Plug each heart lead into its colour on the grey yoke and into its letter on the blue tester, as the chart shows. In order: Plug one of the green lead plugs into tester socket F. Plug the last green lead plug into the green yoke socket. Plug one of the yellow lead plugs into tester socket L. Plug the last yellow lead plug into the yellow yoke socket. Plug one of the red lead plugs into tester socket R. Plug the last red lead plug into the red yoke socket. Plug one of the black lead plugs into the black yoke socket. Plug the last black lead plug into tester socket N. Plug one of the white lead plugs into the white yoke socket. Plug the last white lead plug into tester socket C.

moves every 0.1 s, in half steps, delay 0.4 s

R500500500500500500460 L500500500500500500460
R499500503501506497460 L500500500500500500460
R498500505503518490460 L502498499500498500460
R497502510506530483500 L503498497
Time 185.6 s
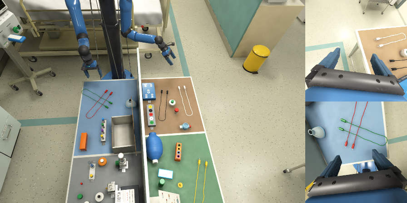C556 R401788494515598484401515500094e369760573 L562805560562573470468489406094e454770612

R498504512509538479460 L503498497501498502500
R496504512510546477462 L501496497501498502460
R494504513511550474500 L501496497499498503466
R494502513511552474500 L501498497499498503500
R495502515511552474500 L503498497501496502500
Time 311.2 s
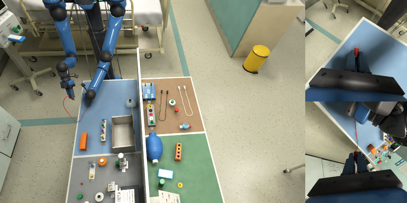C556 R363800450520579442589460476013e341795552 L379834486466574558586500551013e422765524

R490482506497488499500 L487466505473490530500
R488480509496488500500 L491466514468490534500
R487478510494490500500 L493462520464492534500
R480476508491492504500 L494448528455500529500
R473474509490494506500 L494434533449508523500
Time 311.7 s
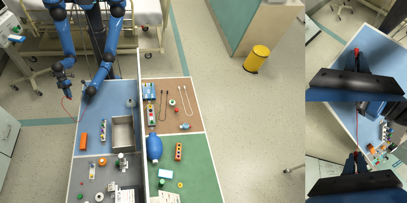C556 R360797449525579444589459482013e340794549 L377827486457576550584512554013e426775533

R469474508490498506500 L491430532448516514500
R468476506490500506500 L487428527447524508500
R467482504490500506500 L482430524447528502500
R469484504491500506500 L481434527448528499500
R471486503493500503500 L478438530447530497500
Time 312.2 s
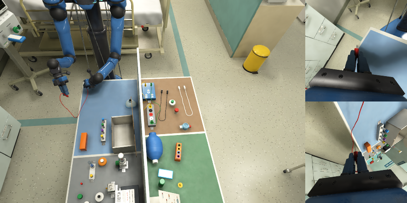C556 R355791451528575441591460493013e338795550 L376814492436574519574553542013e434790555

R474488504493500503500 L475440536447530497500
R476490505493502505500 L472446543449530497500
R481490506495502504500 L469454547451530496500
R484492504494500502500 L469460547451528496500
R488496503496500501500 L470468544455526496500
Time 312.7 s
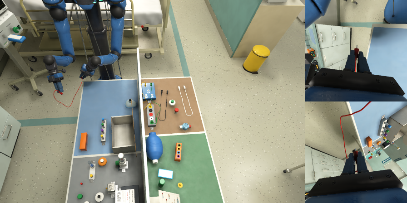C556 R346786453525571434593464497013e336795553 L371795500436577497577563491013e433794564

R494498502 L475474536465520499500
R498498501 L483480526476514499500
L490488513487508501500
hold
L500500500
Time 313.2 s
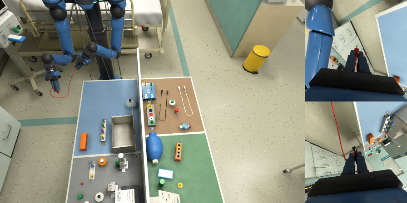C556 R341784454523568431594467498013e335796555 L364783511436574479571547447013e432796572

hold
hold
hold
B499502499
B498506497
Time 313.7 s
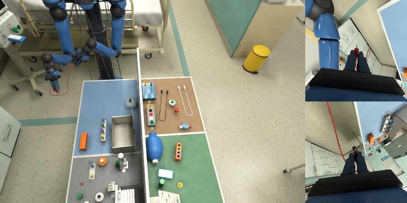C556 R341784454522568431594467498013e335796555 L360780516434570474565537434013e432796575

B497510494
B495514492
B494518490
B493522488
B492525485
